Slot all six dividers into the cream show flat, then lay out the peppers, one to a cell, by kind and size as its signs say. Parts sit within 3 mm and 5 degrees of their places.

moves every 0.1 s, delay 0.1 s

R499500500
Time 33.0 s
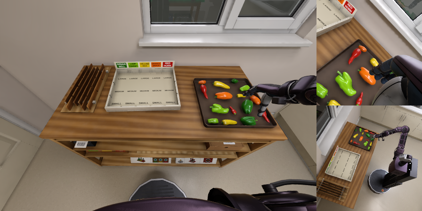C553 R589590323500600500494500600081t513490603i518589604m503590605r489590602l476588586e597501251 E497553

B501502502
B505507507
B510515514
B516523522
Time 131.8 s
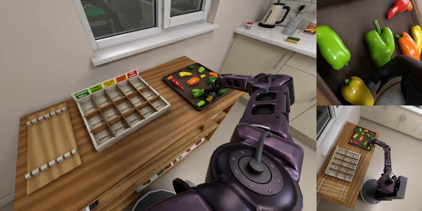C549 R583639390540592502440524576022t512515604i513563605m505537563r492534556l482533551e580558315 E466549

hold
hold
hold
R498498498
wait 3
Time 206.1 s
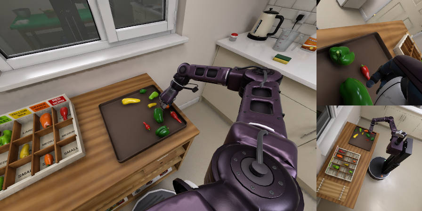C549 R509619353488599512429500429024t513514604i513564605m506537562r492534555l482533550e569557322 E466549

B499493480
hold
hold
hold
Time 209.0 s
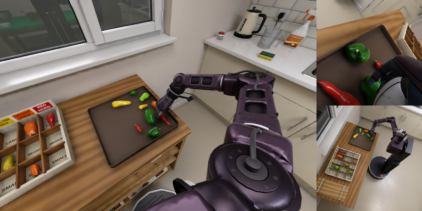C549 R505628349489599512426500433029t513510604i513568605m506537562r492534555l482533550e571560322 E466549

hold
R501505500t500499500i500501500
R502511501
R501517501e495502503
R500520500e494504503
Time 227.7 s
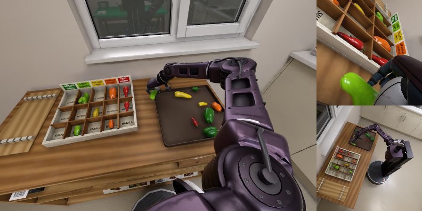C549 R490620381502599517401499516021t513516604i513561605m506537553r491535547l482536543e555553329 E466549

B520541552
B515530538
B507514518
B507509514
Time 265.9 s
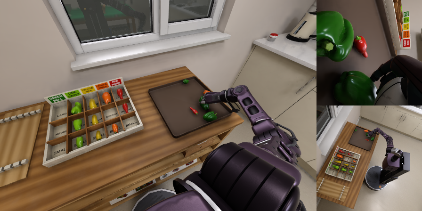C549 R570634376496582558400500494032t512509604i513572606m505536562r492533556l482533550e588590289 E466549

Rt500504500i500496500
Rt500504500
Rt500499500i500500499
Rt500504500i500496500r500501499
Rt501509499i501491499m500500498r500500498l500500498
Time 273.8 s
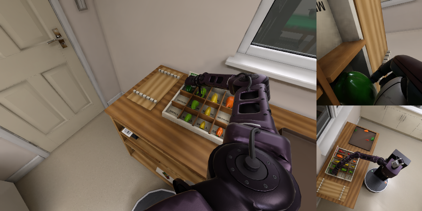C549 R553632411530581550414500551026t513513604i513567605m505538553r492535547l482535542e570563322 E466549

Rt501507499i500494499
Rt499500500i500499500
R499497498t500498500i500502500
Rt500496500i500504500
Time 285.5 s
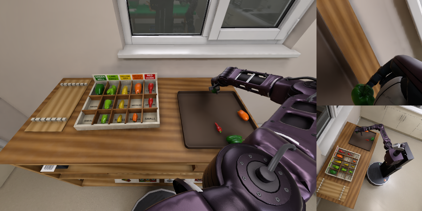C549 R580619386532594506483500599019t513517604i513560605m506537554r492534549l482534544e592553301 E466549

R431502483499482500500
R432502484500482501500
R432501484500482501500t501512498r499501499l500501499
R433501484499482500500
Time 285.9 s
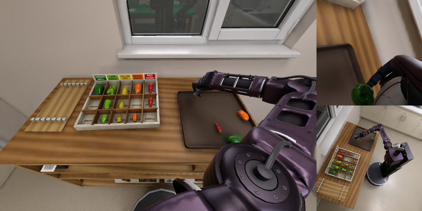C549 R552620380530594514459500591019t513517604i513560605m506538553r492535548l482535543e591553304 E466549

R433501484499482500500
R432501484500481501500e479501524
R434501484500482501500e475500525
R433500484500482500500e471499526
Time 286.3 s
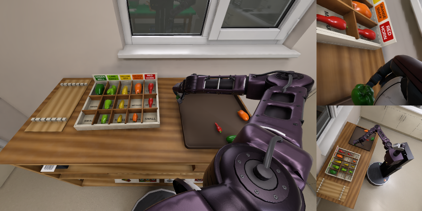C549 R525620373525594521437500577019t513517604i513559605m506538553r491535547l482535543e584554312 E466549

R434501484500482500500e467502526
R434501483500482500500e465501525
R434501483500482500500e461502524
R434500484500482501500e459501522
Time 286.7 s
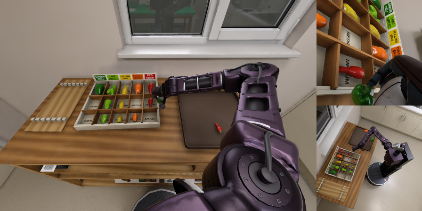C549 R498620367520594527419500559019t513517604i513559605m506538553r491535547l482535543e570554323 E466549

R434500484500482501500e456501520
R434500484500482500500e452500518
R434500484500482500500e450499515
R434500484500482501500
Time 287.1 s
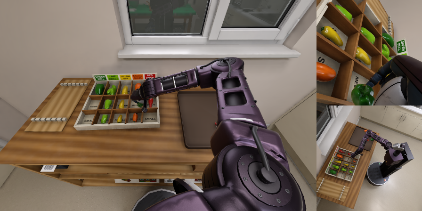C549 R471621361513594530407501537019t513517604i513559605m506538553r491535547l482535543e552555332 E466549

R435500484500482501500
R435500484500482500500
R434500484500482500500
R433500484500482501500e441497495
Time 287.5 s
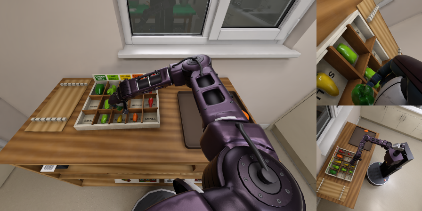C549 R444621355505595532401501512019t513517604i513559605m506538553r491535547l482535543e530554335 E466549

R434500484500482501500
R436500485501482501500
R440500485501483500500
R448499488500486500500
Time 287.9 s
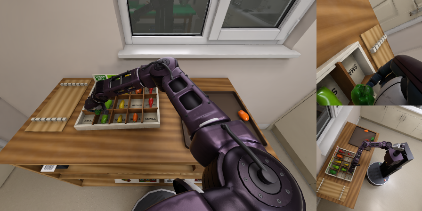C549 R417622349496595532401500486019t513517604i513559605m506538553r491535547l482535543e505555331 E466549

R460500490500489501500
R472500493500492501500
R486500496501495500500
R495500498501498500500
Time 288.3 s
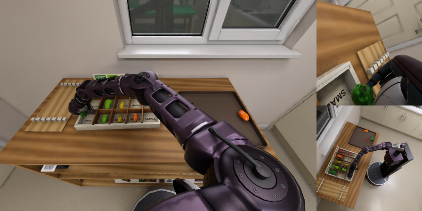C549 R402622346491595531404500472019t513517604i513559605m506538553r491535547l482535543e490562323 E466549

R500500499
hold
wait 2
Rt502513497r500501500
R501499498
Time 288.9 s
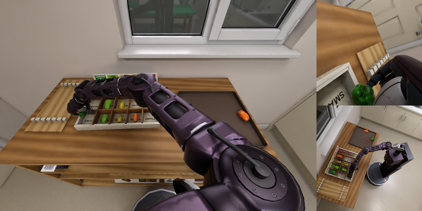C549 R401622346491595531404500471019t513517604i513559605m506538553r491535547l482535543e488563322 E466549

hold
hold
hold
R500504499
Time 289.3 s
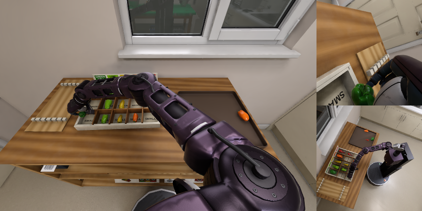C549 R401622346491595531404500472019t513517604i513560605m506538553r491536547l482535543e488562323 E466549

R500509499
R500516499
R500519499
R500522499
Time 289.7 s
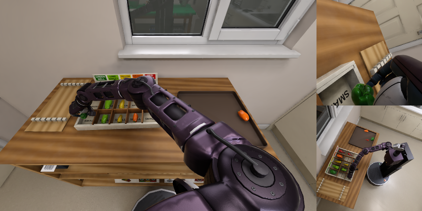C549 R401627346491595531404500471019t513517604i513560605m506538553r491536547l482535543e488565322 E466549

R500521499
R500518499
R500513499
hold
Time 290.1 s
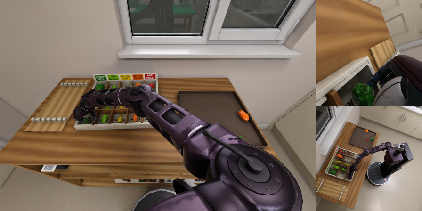C549 R402635346491595531404500472019t513517604i513560605m506538553r491536547l482535543e486572318 E466549

hold
R500499499
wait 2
R500499499t500506499i500494499
R500498499t501500500i500499500
Rt500498500i500502500
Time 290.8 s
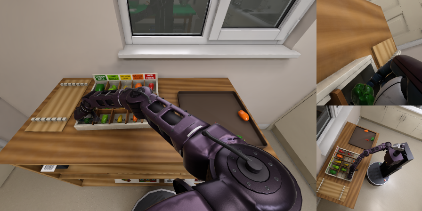C549 R402636346491595531404500471019t513517604i513560605m506538553r491536547l482535543e486572318 E466549

R500497499t500496500i500504500
R500496499t499494500i500507500m500499502r500500501l500500501
R500494499t499495500m500499505r500500503l501498503
R500487498t499498500m500498506r500499504l501498505
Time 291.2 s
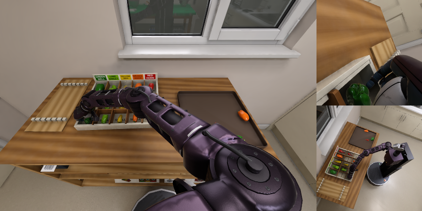C549 R401635346491595531404500472026t513513604i513564605m506538553r491536547l481535543e486572319 E466549

R501478498i500501500m500499506r500498506l500499503e506482509
R507469498500499500500m500500504l500500501e514474515
R516466496500497500500m500501503l500500501e523471520
R535474493500495500500r500500502e540474526
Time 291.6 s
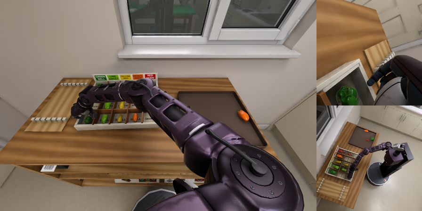C549 R402627346491594531404500471029t512511604i513568606m506536560r491534553l482534547e489565322 E466549

R554484491500492500500l500500501e558479528
R567493489499490500500l500500501e569485524
R570497488499489500500l500500501e568491517
R570500487499489499500e570494510
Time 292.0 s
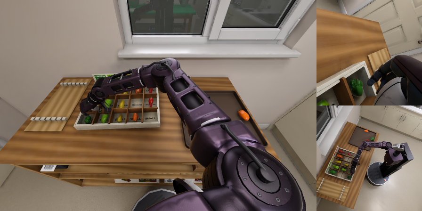C549 R421619343487594531408500462029t512511604i513568606m506537562r491534555l481534548e510556332 E466549

R570502487500489499500l501500501e567498504
R568499488500489500500
R568500488499489500500
R568500489499489499500
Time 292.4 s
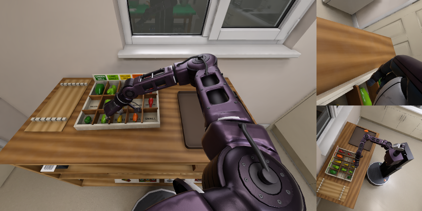C549 R449619338483594528414500448029t512511604i513568606m506537562r491534555l482533549e537554335 E466549

R564500489500490499500l500499501
R549500491500492499500
R532501494500494499500
R515501497
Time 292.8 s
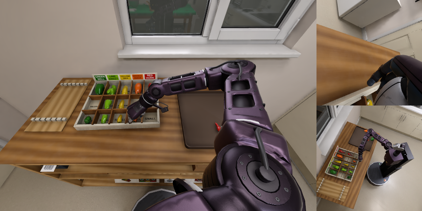C549 R474619334479594526422500438029t512511604i513568606m506537562r491534555l482533550e560555328 E466549

hold
hold
hold
hold
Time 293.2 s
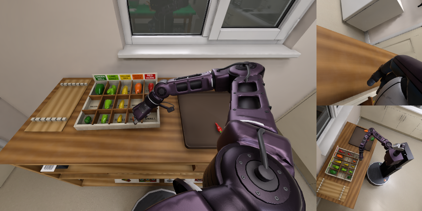C549 R478619334479595525424500435029t512511604i513568606m506537562r491534555l482533550e564556327 E466549

hold
hold
R499500500
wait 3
B499498496
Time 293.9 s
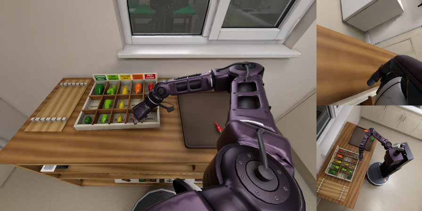C549 R478619334479595525424500435029t512511604i513568606m506537562r491534555l482533550e564556327 E466549

B497493483
B493487465
B490480448
B487476437
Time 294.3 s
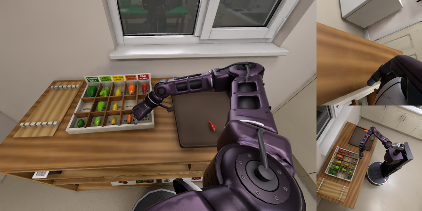C549 R478619334480595525424501436029t512511604i513568606m506537562r491534555l482533550e562556327 E466549

B487474435
B487476438
B489480448
R497499498500500500500 B492486463
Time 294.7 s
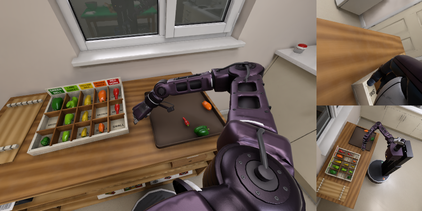C549 R477619334479595525424500436029t512511604i513568606m506537562r491534555l482533550e563556326 E466549

B497493481
B499496488
B499492479
B498484461
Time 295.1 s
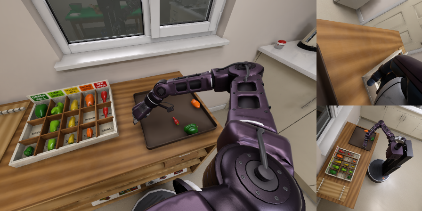C549 R477619334479595525424500435029t512511604i513568606m506537562r491534555l482533550e563556327 E466549

B496477445
B495472435
B495471433
B495474438
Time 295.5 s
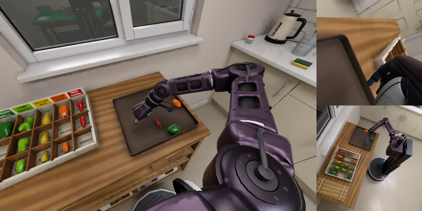C549 R478619334479595525424500436029t512511604i513568606m506537562r491534555l482533550e560556327 E466549

B496479449
B497486466
B499493483
R498500499
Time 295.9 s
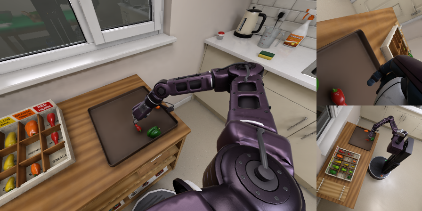C549 R477619334479595525424500436029t512511604i513568606m506537562r491534555l482533550e562556327 E466549

hold
hold
hold
hold
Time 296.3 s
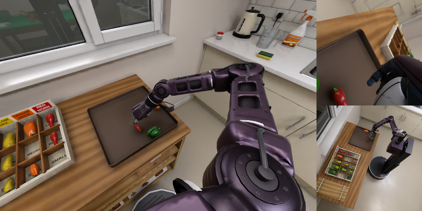C549 R478619334479595525424500436029t512511604i513568606m506537562r491534555l482533550e564556327 E466549

hold
hold
R496506498t500501500
R494514498t500506500i500495500
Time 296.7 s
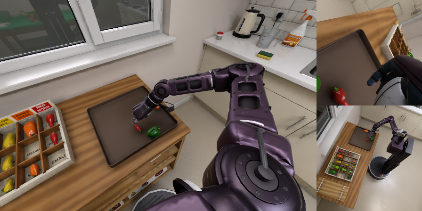C549 R478619334479595525424500436029t512511604i513568606m506537562r491534555l482533550e564556327 E466549

R490525497t500501500i500499500
R488533496t500505500i500495500
R491533497t500499500i500501500
R495528498
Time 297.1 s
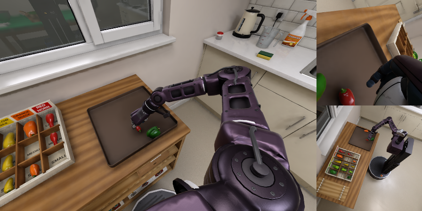C549 R474630333479595525424500435023t512514604i513564606m506537562r491534555l482533550e559560329 E466549

R498522499i500501500
R500517499
R500510499
hold
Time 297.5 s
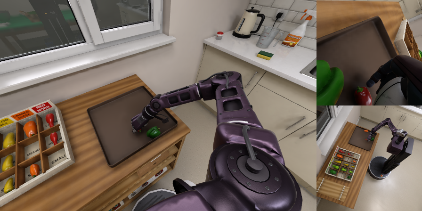C549 R473639333479595525424500435025t512513604i513565606m506537562r491534555l482533550e556565329 E466549

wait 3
Rt500505500i500494500
hold
Rt500505500i500494500
Rt500504500i500494500
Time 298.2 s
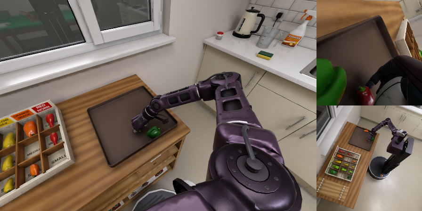C549 R473640333479595525424500436020t512516604i513561606m506537562r491534555l482533550e555566329 E466549

Rt500504500i500494500
Rt500504500i500494500
Rt500504500i500494500
Rt500501500i500497499
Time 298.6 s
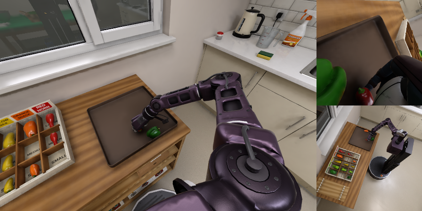C549 R473639333479595525424500436013t512520605i513555606m506537562r491534555l482533550e555566329 E466549

Rt500506499i501493498r500500499l500500499
Rt501510497i502489496m500500497r500500497l501500498
R499498499t501513496i502489496
R499491499l501501498e501493501
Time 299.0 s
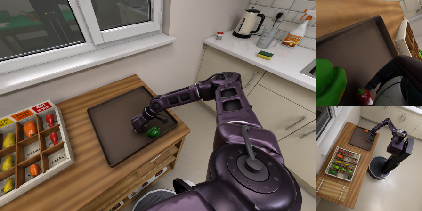C549 R473639333479595525424500436011t512521605i513552605m506537561r491534554l482533549e555566329 E466549

R499482499t501513497i502489497m500500497r500500498l501500498e503488501
R499470499r500500498
R496462496m500500497r500500498l500500498
R482463490
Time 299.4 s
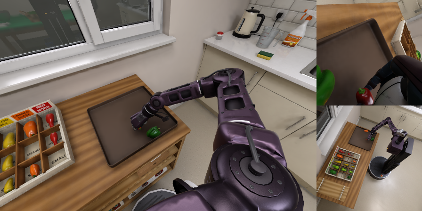C549 R473633333479595525424500436010t513522604i514552605m506537558r492534552l483533547e557561329 E466549

R466473483500501500500i501488496m500500498r500500498l500500498
R451486477e457490514
R443495473500502500500m500500498r500501498l500501498e446495513
R440500471500502500500
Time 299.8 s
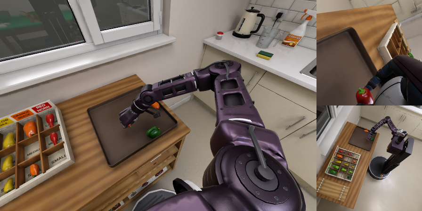C549 R461621327479595525423500436010t513522604i513552605m506537555r492534550l482533545e548556333 E466549

R440501470500502500500
R441502470500502500500m500501498r500501499l500501499
R441502470
R440502471500502501500e441509489
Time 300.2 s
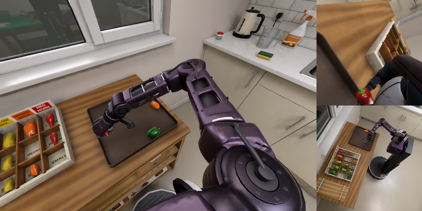C549 R437622316481595526421501438010t513522604i513552605m506537553r492535548l482534543e523558335 E466549

R441502471500502501500e441507484
R440502470500502500500
R441502471500502500500
R443502472
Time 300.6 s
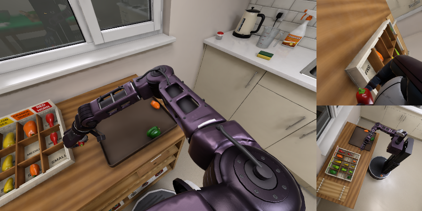C549 R413622304481595526420500440010t513522604i513552605m506538552r492536548l482535543e499561328 E466549

R449502474500502501500
R462501480
R475500487
R488500495
